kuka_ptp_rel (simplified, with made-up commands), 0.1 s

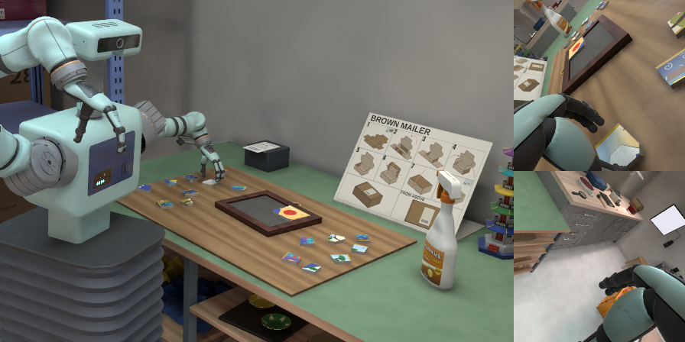R joints 33 134 0 97 155 -90 42, 362 -392 506, 0 0 -100, 100 0 0, 81, tips 13 -10 103, 18 89 104, 3 90 105. L joints -45 51 60 53 139 -105 -61, -24 721 40, 0 0 -100, -98 22 0, 54, tips 13 -6 105, 18 -73 106, 4 -73 105. Torso joints 286. Base. Camera 1137 -1366 874, -40 86 -32, 90 44 5

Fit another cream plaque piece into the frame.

R: PTP_REL {A1 0.05, A2 -0.02, A3 -0.04, A4 0.00, A5 -0.01, A6 -0.02, A7 0.00}
L: PTP_REL {A1 0.62, A2 -0.19, A3 -0.26, A4 -0.55, A5 -0.55, A6 0.21, A7 -0.61}
L: GRIP(53.6)
L: SET_thumb({thumb_x -0.1, thumb_y -1.1, thumb_z 0.0})
L: SET_middle({middle_x 0.0, middle_y 1.5, middle_z 0.0})
